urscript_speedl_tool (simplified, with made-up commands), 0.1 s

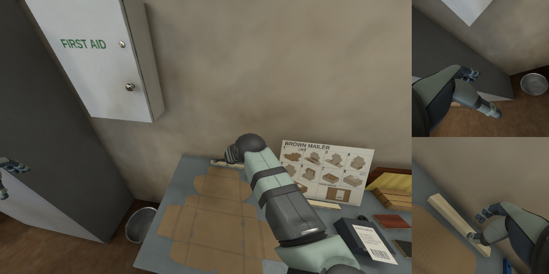R 141 654 608, 3 99 16, 17 -17 97, 34, tips 13 16 105, 20 62 105, 6 62 105, -8 34 56. L -573 359 247, 0 100 0, 38 0 -93, 81, tips 13 10 103, 18 -89 104, 3 -89 105, -11 -90 102. Base. Head -22 37. Camera 716, 0 61 80, 100 0 0

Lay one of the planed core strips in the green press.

right: speedl(in_tool([0.005, 0.021, 0.015, -0.02, 0.02, 0.05]), a=5)
right: rq_move(149)
right: set_thumb([0.000, 0.000, 0.000])
right: set_index([0.000, 0.000, 0.000])
right: set_middle([0.000, 0.000, 0.000])
right: set_ring([0.000, 0.000, 0.000])
left: speedl(in_tool([0.000, 0.000, 0.000, 0.00, 0.00, 0.00]), a=5)
left: rq_move(0)
left: set_thumb([0.000, 0.000, 0.000])
left: set_index([0.000, 0.000, 0.000])
left: set_middle([0.000, 0.000, 0.000])
left: set_ring([0.000, 0.000, 0.000])
set_base([0.000, 0.000, 0.00])
set_head([0.00, 0.00])
